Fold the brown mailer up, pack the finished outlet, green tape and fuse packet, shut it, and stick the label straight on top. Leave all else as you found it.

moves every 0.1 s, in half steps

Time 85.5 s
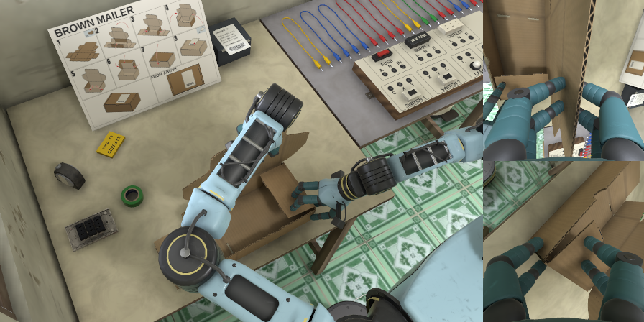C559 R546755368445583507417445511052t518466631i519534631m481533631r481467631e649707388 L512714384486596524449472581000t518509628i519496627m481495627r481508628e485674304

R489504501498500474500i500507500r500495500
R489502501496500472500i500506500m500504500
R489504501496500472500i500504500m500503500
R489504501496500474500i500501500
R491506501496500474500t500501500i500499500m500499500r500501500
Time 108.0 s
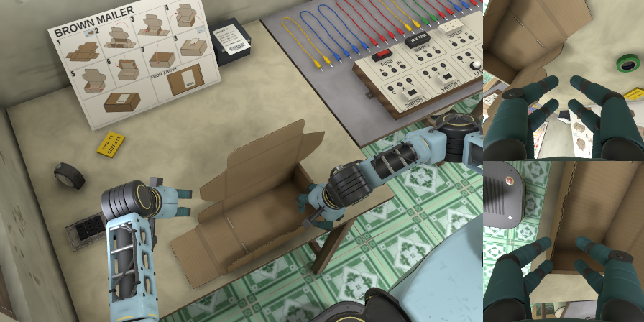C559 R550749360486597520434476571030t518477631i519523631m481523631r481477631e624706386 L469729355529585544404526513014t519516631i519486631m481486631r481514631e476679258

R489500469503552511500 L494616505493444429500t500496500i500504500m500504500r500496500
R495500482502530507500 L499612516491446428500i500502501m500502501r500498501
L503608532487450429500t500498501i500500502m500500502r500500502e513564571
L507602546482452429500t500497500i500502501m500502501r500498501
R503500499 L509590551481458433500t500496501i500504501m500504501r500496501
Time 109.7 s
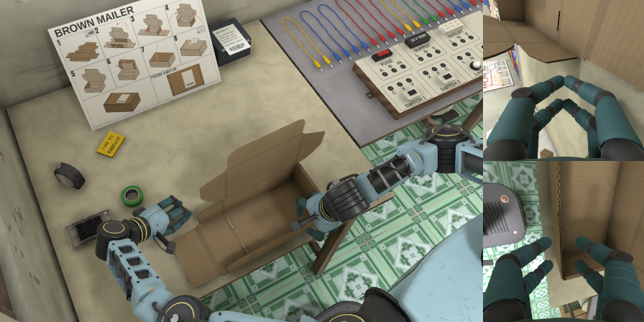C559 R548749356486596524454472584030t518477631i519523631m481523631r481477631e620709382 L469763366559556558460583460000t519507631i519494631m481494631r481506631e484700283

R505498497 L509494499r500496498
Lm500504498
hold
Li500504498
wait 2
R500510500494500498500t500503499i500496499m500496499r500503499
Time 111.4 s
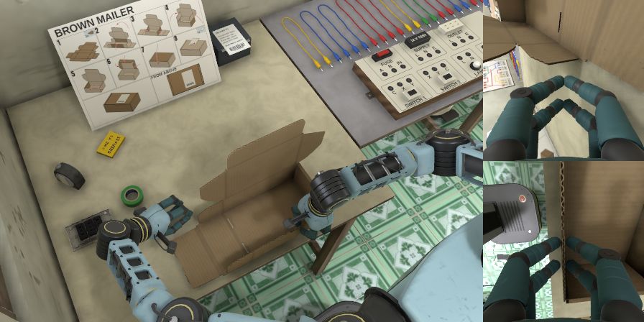C559 R548760357495599509451490587004t518490631i519510632m481510631r481488631e621711381 L469763366559556558460583460000t519507630i519494631m481494631r481507630e484700282

Ri500494500m500494500r500505500
Rt500499500i500499500m500499500r500505500
R504500499t500502499i500497499m500497499
R504504499t500510495i500486493m500486493r500512494
R503508499t500518491i500475485m500475485r500522486
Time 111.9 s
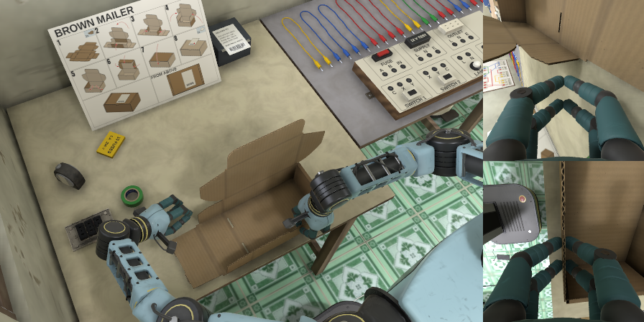C559 R548760357495599509451490587000t518493631i519507632m481507631r481493631e622711381 L469763366559556558460583460000t519507630i519494630m481493630r481506630e484700282

Rt500521488i500468478m500468478r500529480
Ri500469479m500469479r500528481
Rr500527482 L503498499
Rm500470480
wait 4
L501498498
hold
hold
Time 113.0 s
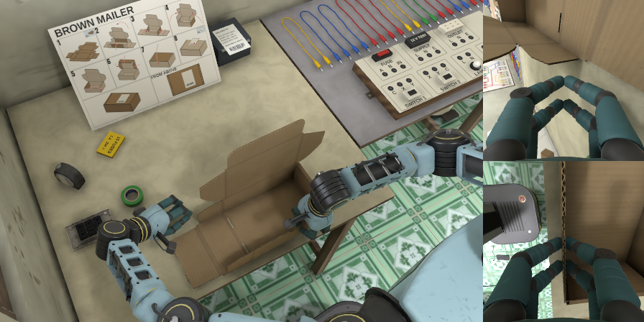C559 R548760357495599509451490587000t518494630i519506631m481506631r481494630e622711380 L469763366559556558460583460000t519507630i519494630m481493630r481506630e484700282

hold
R502508501 L527500508
R502512501 L550502514
L567504508
L568504496
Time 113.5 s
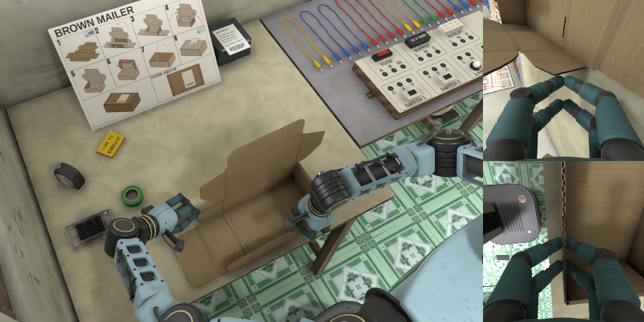C559 R548760357494599509451490587000t518494630i519506631m481506631r481494630e622711380 L475763368559557558460582460000t519507630i519494630m481493630r481506630e483700279

L561502471
L557500453
L558498447501500498500t500492496i500514493m500514493r500486493e489482427
R503512499 L566496456t500485492i500524486m500524486r500476486
L575498473t500481489i500529481m500529481r500471481
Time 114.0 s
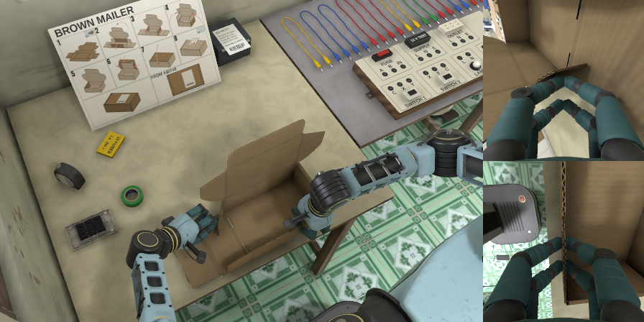C559 R548760357494599509451490587000t518494630i519506631m481506631r481494630e622711380 L488763360558556558460583460000t519506630i519496630m481495630r481505630e481698264

Rt500519490 L580498492i500528481
L581498511
L576498524t500481489m500529481
L563498534t500484491i500524484m500525484r500475484
L545500537t500490495i500515491m500516491r500484491
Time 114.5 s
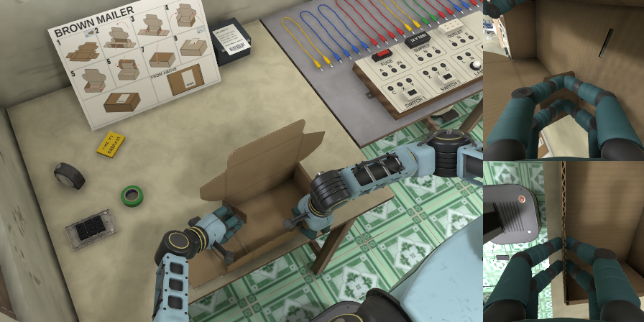C559 R548760357494599509451489587000t518494630i519506631m481506631r481494630e622711380 L503763362559556558460583460000t519506630i519496630m481496630r481505630e482698262

L507504513t500497499i500506497m500506497r500493497
L465510477t500501500i500501499m500501499r500498499e498494493
L431510439500504500500r500498499
L412504412499510502500m500502499
L409496394499518502500i500502499
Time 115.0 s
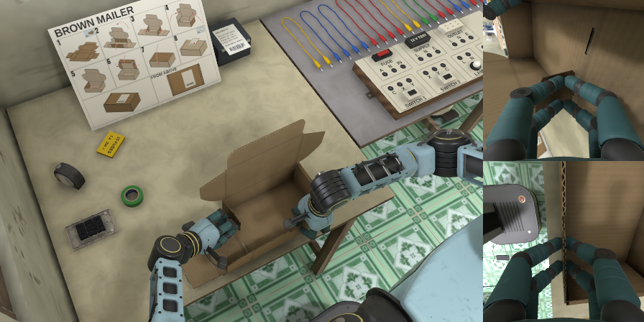C559 R548760357494599509451489587000t518494630i519506631m481506631r481494630e622711380 L496765356560556557459583461000t519508630i519495630m481493630r481507630e482697260

L419488383499522502500
L454488372499528502500t500501501i500498501m500499501r500502501
L492492365497532501500
L530496365497530501500t500500501r500501501
L556498375498522499500t500498500i500500501r500499500
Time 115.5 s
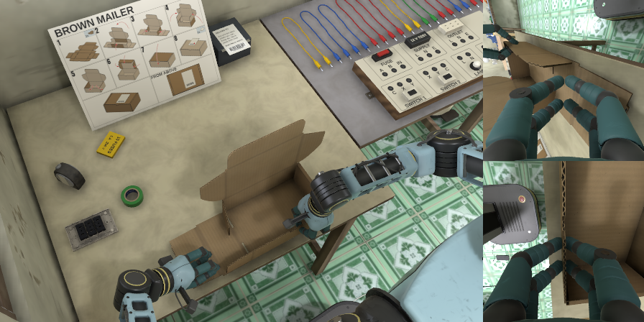C559 R548760357494599509451490587000t518494630i519506631m481506631r481494630e622711380 L488763330568558545451582469000t519509631i519493631m481492631r481508631e481690248

L575498421t500497500i500501500m500501500
L584498474t500495497i500509495m500509495r500491495
L569500528t500487493i500521488m500521488r500479488e498504508
L542500561t500486492i500523486m500523486r500477486
L512500581t500493497i500512494m500512494r500488494
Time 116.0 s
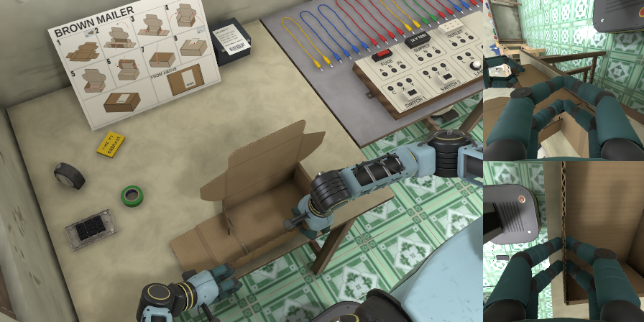C559 R548760357494599509451489587000t518494630i519506631m481506631r481494630e622711380 L502763324571558541450582471000t519506630i519495630m481495630r481505630e481685244

L495498591500502500500t500501500i500502499m500502499r500498499
L502498595i500500499m500500499r500499499
L519498594t500501499r500499499
L544498587t500500499m500501499
L561498573
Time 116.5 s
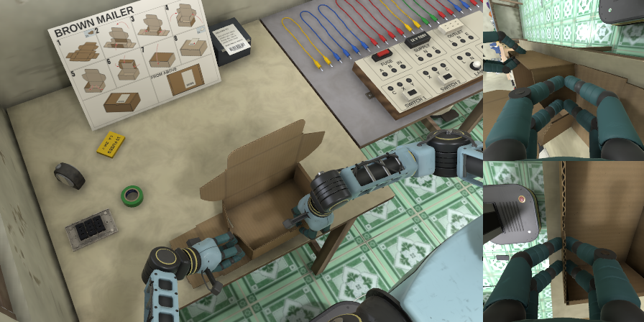C559 R548760357494599509451489587000t518494630i519506631m481506631r481494630e622711380 L504763343571557540450582471000t519508630i519494629m481494629r481507630e481695256

L570498551t500492497i500512494m500512494r500488494e501514530
L564500529t500490495i500513493m500515492r500485491
L523504501t500497499i500503499m500505498r500495498
L472504483t500500501i500499501m500500501r500499500
L421498471i500499501m500500501r500499500
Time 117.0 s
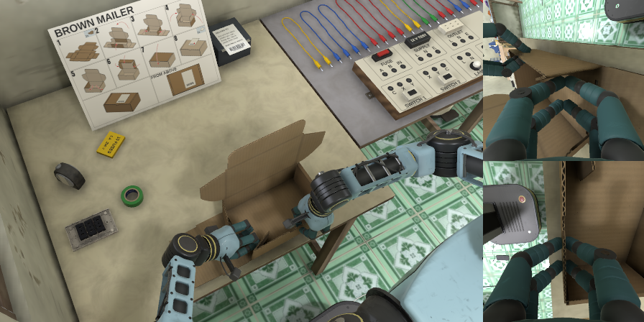C559 R548760357494599509451490587000t518494630i519506631m481506631r481494630e621711380 L512764349571558540450582471000t519508630i519495629m481494629r481506630e481697259

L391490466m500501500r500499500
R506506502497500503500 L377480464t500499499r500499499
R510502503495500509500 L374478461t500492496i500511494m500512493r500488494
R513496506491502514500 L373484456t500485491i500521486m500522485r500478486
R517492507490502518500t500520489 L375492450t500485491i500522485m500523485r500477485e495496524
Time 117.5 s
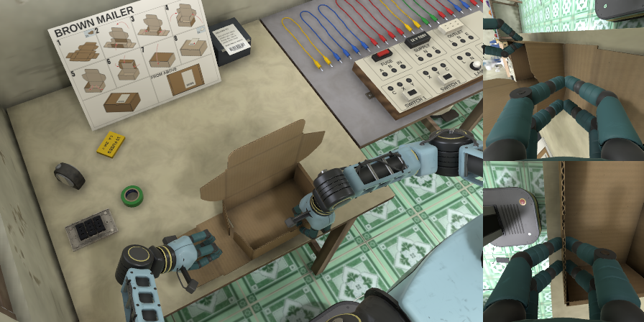C559 R548760358491599507452490587000t518493630i519506631m481506631r481494630e625712381 L487761341571557540450582471000t519507629i519496628m481495629r481505629e481695258

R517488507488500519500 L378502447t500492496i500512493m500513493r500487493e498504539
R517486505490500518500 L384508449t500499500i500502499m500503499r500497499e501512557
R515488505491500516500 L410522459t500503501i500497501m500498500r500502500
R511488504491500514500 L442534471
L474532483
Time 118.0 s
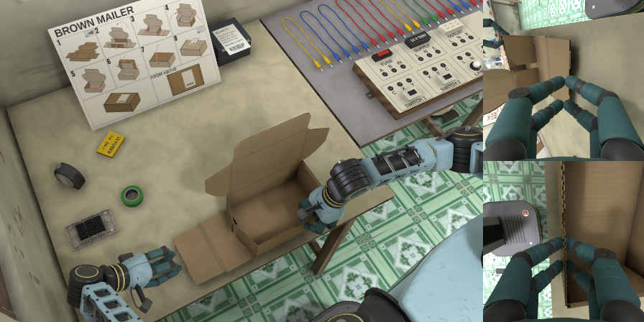C559 R550757359479598500453490588000t518493630i519506631m481506631r481494630e634712383 L465764331572557541451582472000t519509630i519494629m481493629r481507629e481698269

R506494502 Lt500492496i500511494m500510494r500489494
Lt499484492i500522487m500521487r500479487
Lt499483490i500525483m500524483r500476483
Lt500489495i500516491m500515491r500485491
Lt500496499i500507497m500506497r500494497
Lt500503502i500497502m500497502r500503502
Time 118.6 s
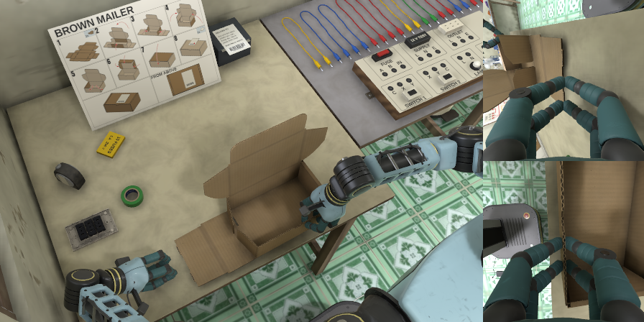C559 R551757359477597498453491588000t518494630i519506631m481506631r481494630e635712384 L463766331571557540450582471000t519508629i519496628m481494628r481506628e482699272

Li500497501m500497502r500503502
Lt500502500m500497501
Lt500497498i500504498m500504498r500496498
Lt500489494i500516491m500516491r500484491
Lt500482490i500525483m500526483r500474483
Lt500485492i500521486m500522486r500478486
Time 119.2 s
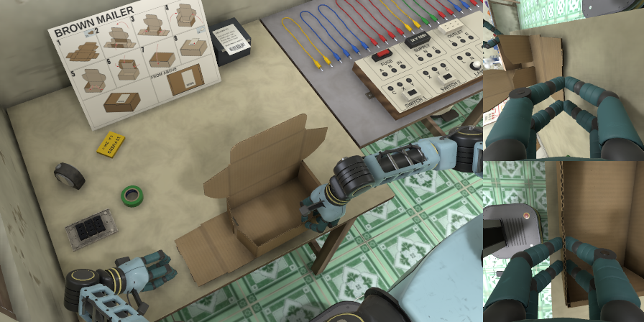C559 R551757359477597498453491588000t518494630i519506631m481506631r481494630e635712384 L463766331571557540450582471000t519507628i519496628m481495628r481505628e482699272

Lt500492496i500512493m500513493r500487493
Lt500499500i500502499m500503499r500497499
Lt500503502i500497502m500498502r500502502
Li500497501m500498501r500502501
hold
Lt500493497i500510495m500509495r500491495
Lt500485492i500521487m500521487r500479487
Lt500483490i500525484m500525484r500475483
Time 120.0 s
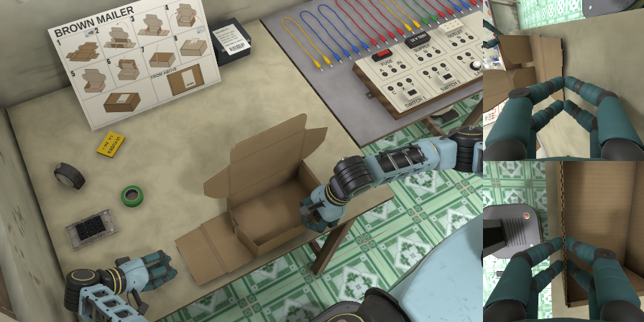C559 R551757359477597498453491588000t518494630i519506631m481506631r481494630e635712384 L463766331571557540450582471000t519507628i519496627m481495627r481505628e482699272

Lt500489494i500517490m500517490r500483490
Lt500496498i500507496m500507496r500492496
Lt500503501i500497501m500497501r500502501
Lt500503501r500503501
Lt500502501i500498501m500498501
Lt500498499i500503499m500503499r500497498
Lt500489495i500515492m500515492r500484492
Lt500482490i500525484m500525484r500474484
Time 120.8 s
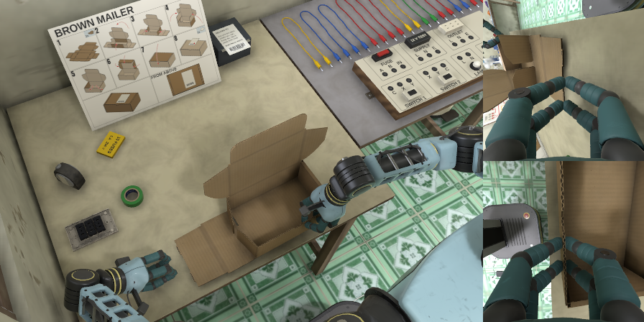C559 R551757359477597498453491588000t518494630i519506631m481506631r481494630e635712384 L463766331571557540450582471000t519507628i519497627m481494627r481505628e482699272

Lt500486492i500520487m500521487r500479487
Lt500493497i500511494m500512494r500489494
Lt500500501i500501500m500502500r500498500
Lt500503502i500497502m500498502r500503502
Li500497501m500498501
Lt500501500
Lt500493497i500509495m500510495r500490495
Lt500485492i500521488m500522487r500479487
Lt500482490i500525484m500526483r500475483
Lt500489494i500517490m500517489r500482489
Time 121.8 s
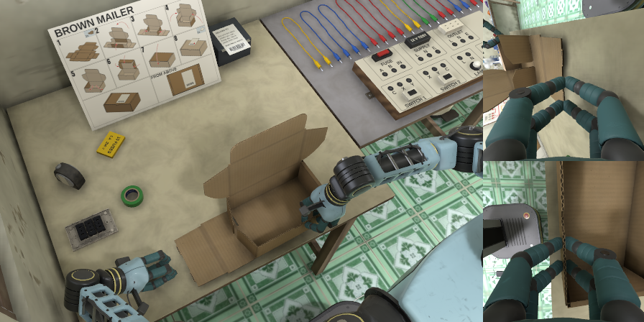C559 R551757359477597499453491588000t518494630i519506631m481506631r481494630e635712384 L463766331571557540450582471000t519508629i519496628m481494628r481506628e482699272

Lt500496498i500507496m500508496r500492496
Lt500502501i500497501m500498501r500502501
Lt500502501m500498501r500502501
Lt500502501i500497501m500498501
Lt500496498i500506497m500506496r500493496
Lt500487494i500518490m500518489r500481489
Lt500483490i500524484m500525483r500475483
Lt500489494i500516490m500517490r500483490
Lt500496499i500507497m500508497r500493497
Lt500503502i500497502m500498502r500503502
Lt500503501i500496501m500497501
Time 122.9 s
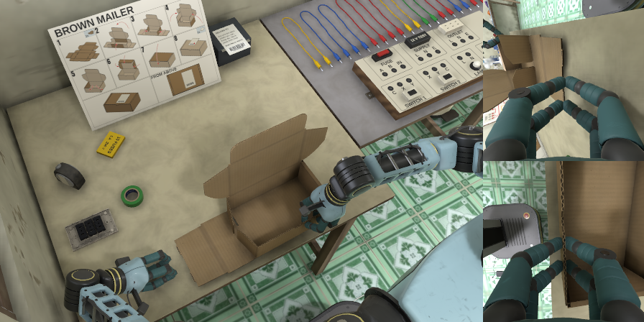C559 R551757359477597499453491588000t518494630i519506631m481506631r481494630e635712384 L463766331571557540450582471000t519508629i519496628m481493628r481506628e482699272

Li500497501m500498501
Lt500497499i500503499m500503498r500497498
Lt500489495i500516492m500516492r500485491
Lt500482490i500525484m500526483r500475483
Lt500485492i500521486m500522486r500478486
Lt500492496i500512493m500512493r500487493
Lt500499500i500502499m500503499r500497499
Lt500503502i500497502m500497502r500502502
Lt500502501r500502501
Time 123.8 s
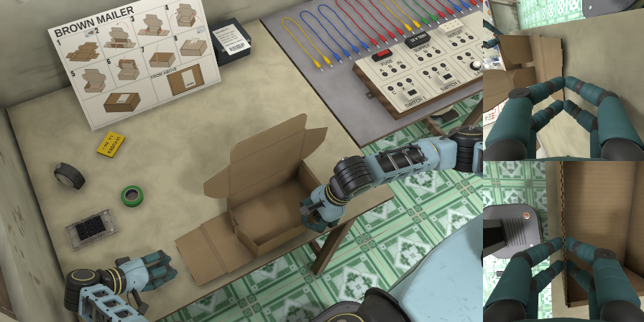C559 R551757359477597499453491588000t518494630i519506631m481506631r481494630e635712384 L463766331571557540450582471000t519509630i519495629m481493629r481507629e482699272

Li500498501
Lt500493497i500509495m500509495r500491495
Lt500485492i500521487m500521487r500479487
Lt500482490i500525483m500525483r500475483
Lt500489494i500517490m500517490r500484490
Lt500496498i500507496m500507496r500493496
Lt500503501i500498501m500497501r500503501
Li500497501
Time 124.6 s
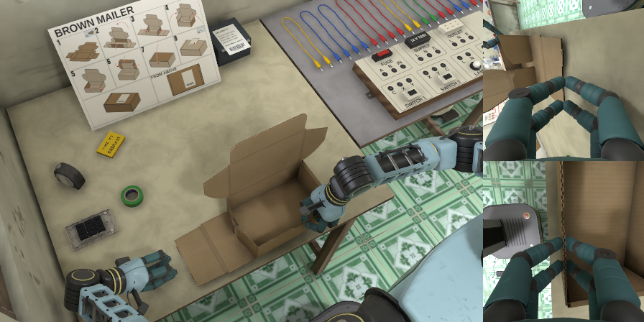C559 R551757359477597498453491588000t518494630i519506631m481506631r481494630e635712384 L463766331571557540450582471000t519509629i519495628m481493628r481507628e482699272

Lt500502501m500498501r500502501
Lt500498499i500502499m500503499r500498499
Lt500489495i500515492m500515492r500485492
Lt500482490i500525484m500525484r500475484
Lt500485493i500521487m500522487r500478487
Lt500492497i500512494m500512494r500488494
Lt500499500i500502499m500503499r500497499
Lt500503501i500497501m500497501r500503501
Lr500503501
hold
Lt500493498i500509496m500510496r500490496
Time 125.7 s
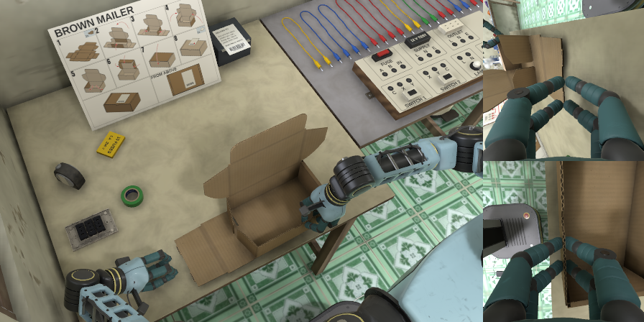C559 R551757359477597499453491588000t518494630i519506631m481506631r481494630e635712384 L463766331571557540450582471000t519510629i519494629m481492629r481508628e482699272

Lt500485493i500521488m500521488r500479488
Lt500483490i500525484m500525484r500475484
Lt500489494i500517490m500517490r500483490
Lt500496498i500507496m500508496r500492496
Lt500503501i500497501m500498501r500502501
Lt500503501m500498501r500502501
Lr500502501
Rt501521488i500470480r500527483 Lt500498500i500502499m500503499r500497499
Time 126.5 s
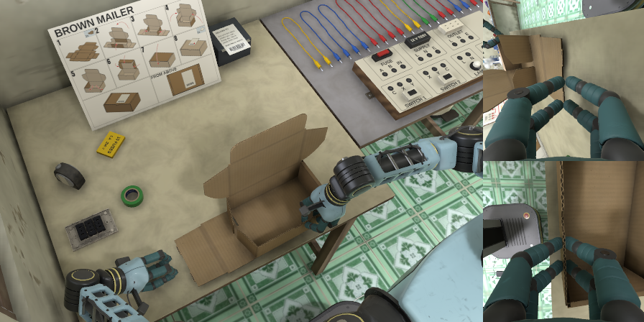C559 R551757359477597498453491588000t518494630i519506631m481506631r481494630e635712384 L463766331571557540450582471000t519510630i519494628m481492629r481508629e482699272

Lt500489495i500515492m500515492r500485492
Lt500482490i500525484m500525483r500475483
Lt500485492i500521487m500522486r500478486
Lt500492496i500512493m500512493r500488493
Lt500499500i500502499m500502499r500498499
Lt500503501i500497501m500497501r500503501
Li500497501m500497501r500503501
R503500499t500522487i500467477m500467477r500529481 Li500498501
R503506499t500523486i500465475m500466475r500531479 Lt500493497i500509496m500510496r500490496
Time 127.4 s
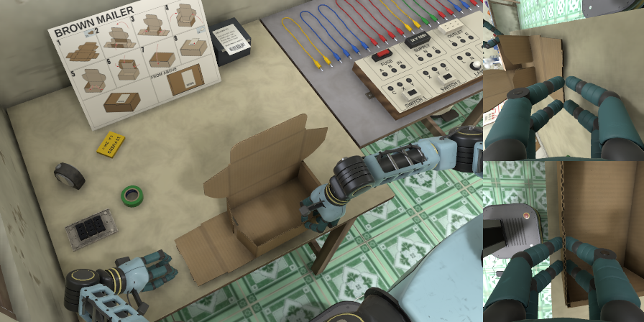C559 R551757359477597499453490588000t518494630i519506631m481506631r481494630e635712384 L463766331571557540450582471000t519510629i519494628m481492629r481508628e482699272

R503512499t500519489i500471481m500471481r500526484 Lt500485493i500520488m500521488r500479488
Rt500508496i500488494m500488494r500511495 Lt500483491i500525484m500525484r500475484
R504506501t500499500i500501500m500501500r500499500 Lt500489495i500517490m500517490r500483490
Rt500497500i500503500m500503500r500497500 Lt500496498i500507496m500508496r500492496
Rt500495500i500505500m500504500r500495500 Lt500503501i500497501m500498501r500502501
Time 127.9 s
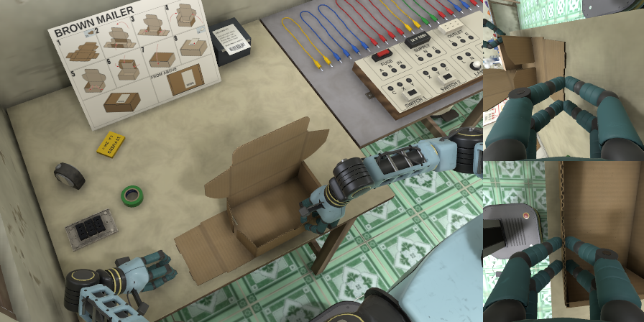C559 R551758359477597499453490588002t518491631i519509632m481509631r481491630e636713383 L463766331571557540450582471000t519507629i519496628m481494628r481506628e482699272

Rt500492500i500509499m500508499r500492500 Lt500503501m500497501r500503501
R503500499 Li500498501m500498501r500502501
Ri500504500m500505500 Lt500497500i500503499m500503499r500497499
Rm500502500 Lt500489495i500515492m500516492r500484492
Lt500482490i500525484m500526483r500474483
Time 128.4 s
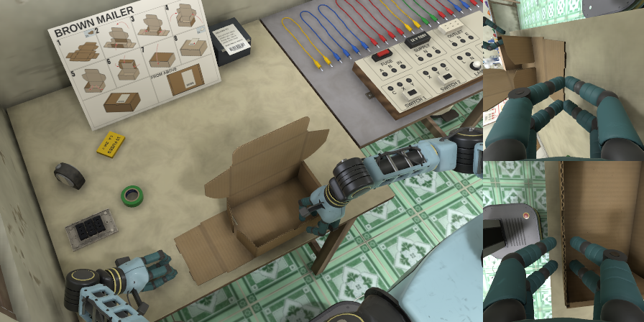C559 R551758359477597499453490588016t518484631i519516631m481516631r481484631e636713383 L463766331571557540450582471000t519507629i519496627m481495628r481505628e482699272

Lt500485492i500522487m500522486r500478486
R501502498505500491500 Lt500492496i500512493m500513493r500487493
R499504496512502481500 Lt500499500i500503499m500503499r500497499
R500504494517502474500 Lt500503501i500497501m500498501r500503501
R500504492517502472500 Lt500502501m500498501
R500502494513500479500 Li500498501
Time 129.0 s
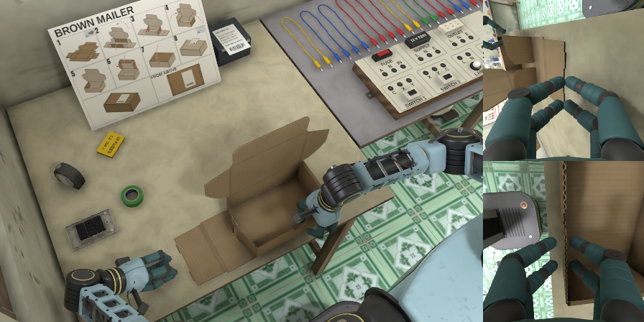C559 R551759358490599506453490587016t518484631i519516631m481516631r481484631e628712382 L463767331571558540450582471000t519509630i519494628m481493629r481508629e482699272

Lt500493497i500509496m500509495r500491495
Lt500485492i500521488m500520487r500479487
Rt500504501i500495500m500496501r500504501 Lt500482490i500525483m500525483r500475483
Lt500489494i500517490m500517490r500483490
Rt500505500i500495500m500495500r500504500 Lt500495498i500507496m500507497r500493497
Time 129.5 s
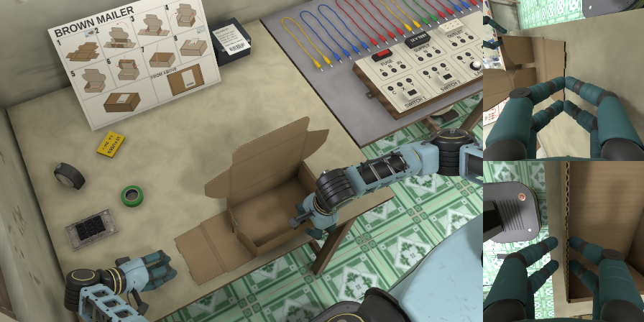C559 R551760358495599509452489587011t518486631i519513631m481514632r481486631e624712381 L463766331571558540450582471000t519507628i519497628m481495627r481505627e482699272

Rt500506500i500494500m500494500r500506500 Lt500502501i500497501m500497501r500502501
Rt500506500i500494500m500494500r500506500 Lt500503501m500497501r500503501
Rt500505500i500494500m500494500r500505500 Lt500502501i500498501m500498501r500502501
Ri500500499m500495500r500505500 Lt500498499i500503499m500503499r500498499
Rt500509495i500486493m500487493r500512494 Lt500489495i500515492m500515492r500485492
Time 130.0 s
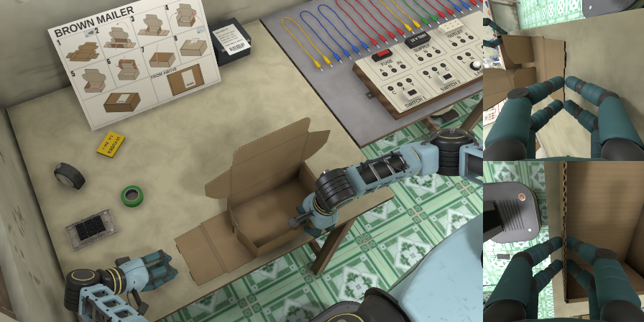C559 R550760358495599509452489587000t518492632i519509632m481508632r481492632e624712381 L463766331571557540450582471000t519509630i519494629m481492629r481508628e482699272

Rt500517490i500473484m500474484r500525485 Lt500482490i500525484m500525484r500475484
Rt500524484i500464474m500465473r500534474 Lt500485492i500521486m500522486r500478486
Rt500522486r500532476 Lt500492497i500512494m500512494r500488494
Ri500466475m500466475 Lt500499500i500502499m500503499r500497499
Lt500503502i500497502m500497502r500503502
R506496502496500505500 Lt500502501i500497501
R510494503495500509500
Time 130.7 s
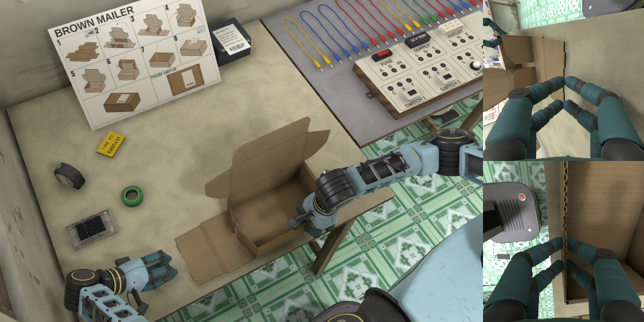C559 R551760358494599509452490587000t518494630i519507631m481507631r481494630e625712381 L463767331571557540450582471000t519509630i519494629m481492629r481508629e482699272

R513492504491500514500 Lt500493497i500509495m500510495r500490495
R515490505490500518500 Lt500485492i500521487m500521487r500479487
R515490507490500520500 Lt500483490i500525483m500525483r500475483
R515490507490500518500 Lt500489494i500517490m500517490r500483490
R513490506491500516500 Lt500496498i500507496m500508496r500492496
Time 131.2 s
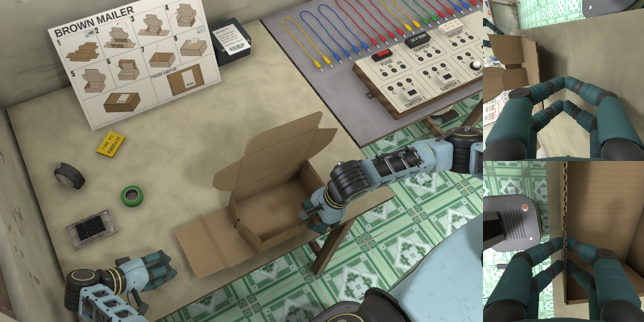C559 R553758359483599502453490588000t518494630i519507631m481507631r481494630e634713383 L463766331571557540450582471000t519507628i519496627m481495628r481505627e482699272

R511492504493500515500 Lt500503501i500497501m500498501r500502501
R508494502 Lt500503501m500498501r500502501
Li500498501m500498501r500502501
Lt500498500i500502500m500503499r500497499
Lt500489495i500515492m500516492r500485492
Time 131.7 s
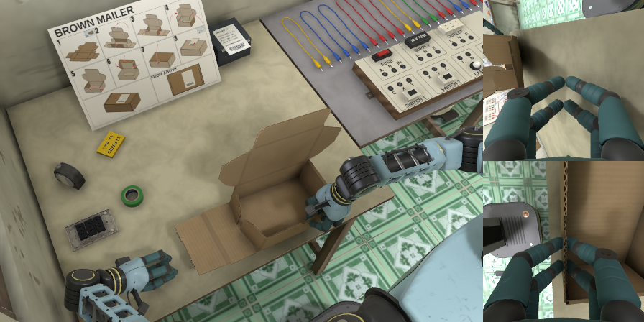C559 R554757360477597499454490588000t518494630i519507631m481507631r481494630e639713384 L463766331571557540450582471000t519509629i519494628m481492629r481507629e482699272

Lt500482490i500525484m500525483r500475484
Lt500485492i500521486m500521486r500479486
Lt500492496i500512493m500512493r500488493
Lt500499500i500502499m500502499r500497499
Lt500503501i500497501m500497501r500503501
Lt500503501i500497501m500497501r500503501
Li500498501
Lt500493498i500509496m500510496r500490496
Lt500485493i500521488m500521488r500479488
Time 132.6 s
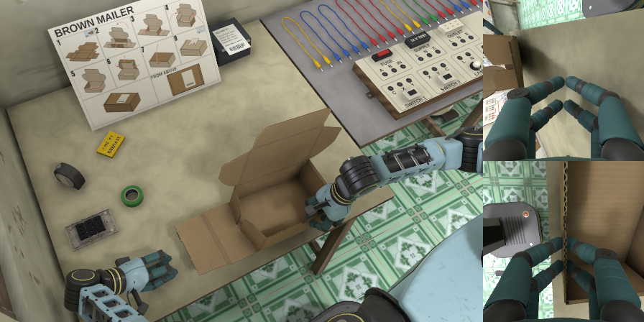C559 R554757360477597499454490588000t518494630i519507631m481507631r481494630e639713384 L463766331571557540450582471000t519509629i519495628m481493628r481507628e482699272

Lt500482491i500525484m500525484r500475484
Lt500489494i500517490m500517490r500483490
Lt500496498i500507496m500508496r500492496
Rt500521488m500466474 Lt500502501i500497501m500498501r500502501
Lt500502501i500497501m500498501r500503501
Lt500502501m500498501
Lt500498499i500502499m500503499r500497499
Lt500490495i500515492m500515492r500484492
Lt500482490i500525484m500526483r500474484
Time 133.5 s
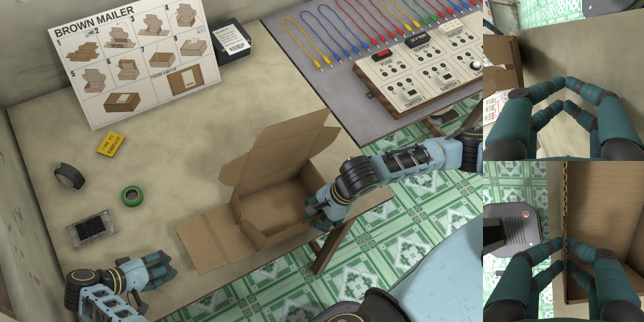C559 R554757360477597499454490588000t518494630i519507631m481507631r481494630e639713384 L463766331571557540450582471000t519507629i519497627m481494628r481505628e482699272

Lt500485492i500521487m500522486r500478486
Lt500492496i500511494m500513493r500488493
Lt500499500i500502500m500503499r500497499
Lt500503501i500496502m500498501r500503501
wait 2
Lt500493497i500509495m500509495r500491495
Lt500485493i500521488m500520488r500479488
Lt500482490i500525483m500525483r500475483
Lt500489494i500517490m500517490r500483490
